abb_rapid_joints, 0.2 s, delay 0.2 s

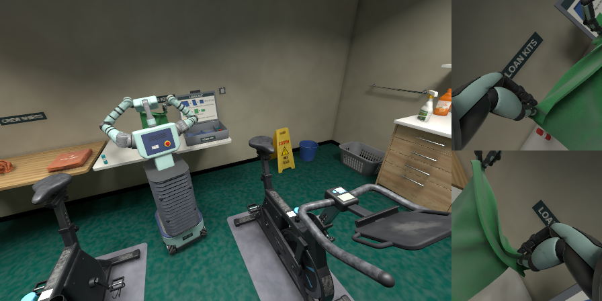R joints 73 60 -4 121 106 -124 80, 523 -219 339, 34 9 -94, 90 25 35, 0, tips 11 33 104, 18 45 105, 3 44 107. L joints 105 46 -42 97 94 -92 66, 577 3 375, 29 -21 -93, -78 52 -36, 0, tips 11 -32 105, 19 -41 105, 2 -42 106. Torso joints 163. Base. Camera -1475 214 822, 78 -43 -46, -52 -85 -8
T_ROB_R: MoveAbsJ [72.6,60.2,-3.6,121.3,105.6,-124.3,80.2], vmax, fine, tool0;
T_ROB_R: g_MoveTo 0.0;
T_ROB_R: Set_thumb [11.4,32.5,104.4];
T_ROB_R: Set_index [18.1,44.6,105.1];
T_ROB_R: Set_middle [2.5,44.1,107.0];
T_ROB_L: MoveAbsJ [105.0,46.4,-42.0,96.5,93.7,-91.8,66.2], vmax, fine, tool0;
T_ROB_L: g_MoveTo 0.0;
T_ROB_L: Set_thumb [10.7,-31.5,104.9];
T_ROB_L: Set_index [18.6,-41.1,105.2];
T_ROB_L: Set_middle [1.7,-42.1,105.8];
Set_torso [162.9];
Set_base [0.0,0.0,0.0];

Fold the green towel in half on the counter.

T_ROB_R: MoveAbsJ [68.0,65.7,-7.9,130.2,113.8,-124.9,90.4], vmax, fine, tool0;
T_ROB_R: Set_thumb [17.5,66.4,85.1];
T_ROB_R: Set_index [15.7,24.2,94.1];
T_ROB_R: Set_middle [4.5,28.1,97.8];
T_ROB_L: MoveAbsJ [102.8,50.2,-46.3,106.4,101.4,-97.1,75.2], vmax, fine, tool0;
T_ROB_L: Set_thumb [17.8,-67.5,84.6];
T_ROB_L: Set_index [14.7,-18.1,92.2];
T_ROB_L: Set_middle [4.3,-29.9,97.6];
Set_base [0.0,-0.1,0.0];
